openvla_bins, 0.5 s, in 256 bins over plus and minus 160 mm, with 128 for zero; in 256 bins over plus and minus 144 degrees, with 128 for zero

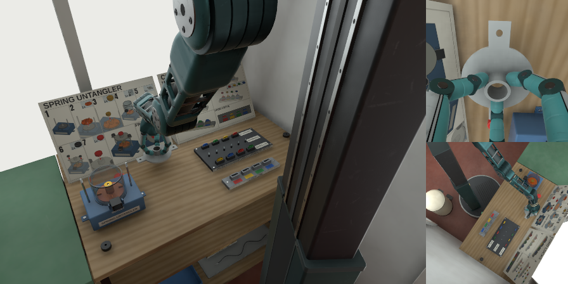R -211 28 1097, 0 80 61, 9 60 -79, 28, tips 0 -22 152, 20 11 152, -20 11 152. Base. Camera 759, 0 -80 -60

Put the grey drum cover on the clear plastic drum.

121 92 87 128 128 128 22 128 128 128 128 128 128 128 128 128 128 128 128
